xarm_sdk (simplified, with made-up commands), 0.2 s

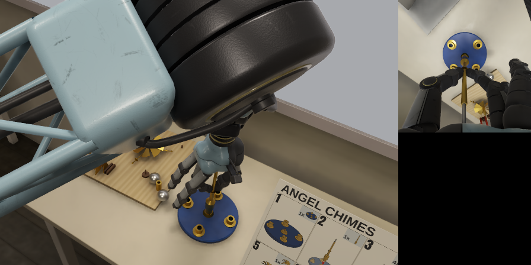R 566 -454 143, 0 -1 -100, -39 92 -1, 2, tips 0 -13 175, 30 104 172, 0 12 177, -30 103 172. Camera 24 -406 852, 72 1 -70, 10 -99 9
arm.set_servo_cartesian([566.3, -453.6, 143.4, -179.6, -0.3, -157.0])
arm.set_gripper_position(10)
arm.move_thumb(0.0, -13.4, 175.0)
arm.move_index(30.3, 104.3, 172.1)
arm.move_middle(0.0, 11.6, 176.9)
arm.move_ring(-30.3, 102.5, 172.3)

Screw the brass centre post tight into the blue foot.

arm.set_servo_cartesian([565.5, -453.4, 140.1, -179.3, 0.0, -182.9])
arm.set_gripper_position(0)
arm.move_thumb(0.0, 15.9, 158.4)
arm.move_index(30.3, 99.2, 174.2)
arm.move_middle(0.0, -30.1, 149.7)
arm.move_ring(-30.3, 94.5, 175.8)
